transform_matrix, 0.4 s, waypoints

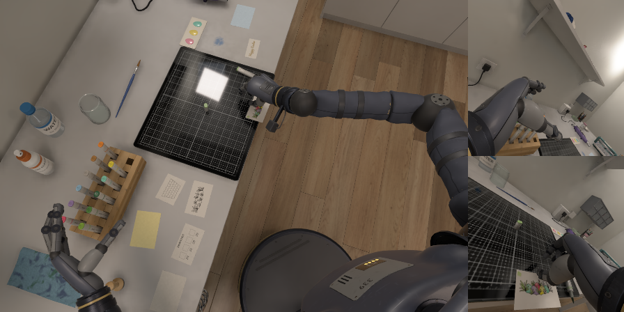R 673 -54 28, 34 16 -93, 85 38 37, 14, tips 15 26 124, 15 66 126, 6 44 75, -10 40 66, -22 39 59. L 453 424 286, 78 -62 -9, -62 -74 -28, 96, tips 15 12 123, 21 -106 124, 4 -106 125, -13 -107 122, -28 -104 102. Camera 264 215 881, 28 -16 -95, -45 -89 2
right matrix: -0.412 0.845 0.340 0.673 0.911 0.381 0.156 -0.054 0.003 0.374 -0.927 0.028; gripper: 0.014; thumb: 0.015 0.026 0.124; index: 0.015 0.066 0.126; middle: 0.006 0.044 0.075; ring: -0.010 0.040 0.066; little: -0.022 0.039 0.059
left matrix: -0.108 -0.618 0.778 0.453 -0.270 -0.735 -0.622 0.424 0.957 -0.278 -0.088 0.286; gripper: 0.096; thumb: 0.015 0.012 0.123; index: 0.021 -0.106 0.124; middle: 0.004 -0.106 0.125; ring: -0.013 -0.107 0.122; little: -0.028 -0.104 0.102

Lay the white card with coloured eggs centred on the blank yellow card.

right matrix: -0.478 0.793 0.377 0.667 0.878 0.423 0.224 -0.065 0.018 0.438 -0.899 0.044; gripper: 0.017; thumb: 0.015 0.025 0.125; little: -0.021 0.039 0.060
left matrix: -0.107 -0.619 0.778 0.453 -0.271 -0.735 -0.622 0.424 0.956 -0.278 -0.089 0.286
